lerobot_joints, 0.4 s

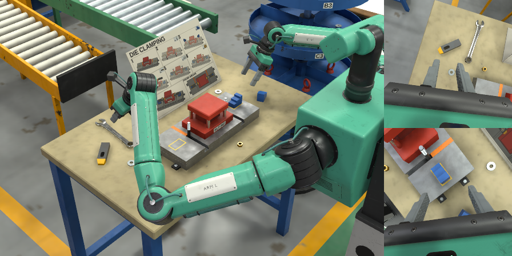R joints 74 58 -69 109 -91 74 -14, 600 -241 154, 23 38 -90, 88 -47 3, 76. L joints 61 47 -36 102 -130 97 38, 694 359 245, 57 6 -82, 10 -99 0, 32. Torso joints 656. Base. Camera -400 1186 1245, 53 -58 -62, -74 -67 -1
{"right_j1.pos": 74.5, "right_j2.pos": 58.1, "right_j3.pos": -69.0, "right_j4.pos": 108.6, "right_j5.pos": -91.1, "right_j6.pos": 73.9, "right_j7.pos": -14.0, "right_grip.pos": 69, "left_j1.pos": 61.5, "left_j2.pos": 47.3, "left_j3.pos": -36.3, "left_j4.pos": 102.0, "left_j5.pos": -130.1, "left_j6.pos": 97.3, "left_j7.pos": 37.8, "left_grip.pos": 29, "t1.pos": 655.7, "forward.pos": 0.0, "left.pos": 0.0, "turn_left.pos": 0.0}

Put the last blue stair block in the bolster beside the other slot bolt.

{"right_j1.pos": 69.6, "right_j2.pos": 70.2, "right_j3.pos": -71.9, "right_j4.pos": 117.1, "right_j5.pos": -104.5, "right_j6.pos": 61.5, "right_j7.pos": 10.7, "right_grip.pos": 69, "left_j1.pos": 61.8, "left_j2.pos": 47.1, "left_j3.pos": -36.4, "left_j4.pos": 101.8, "left_j5.pos": -130.1, "left_j6.pos": 97.6, "left_j7.pos": 37.7, "left_grip.pos": 29, "t1.pos": 653.0, "forward.pos": 0.1, "left.pos": -0.2, "turn_left.pos": 0.0}
